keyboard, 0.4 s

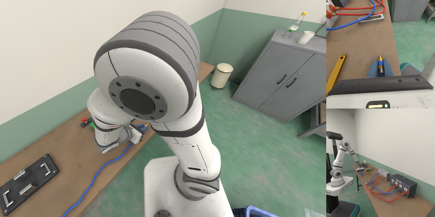R -102 545 302, 44 66 61, 81 0 -59, 17. Base. Camera 561, 0 79 62, 100 0 0

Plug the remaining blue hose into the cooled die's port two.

> r36 w12 e1 j2 x17
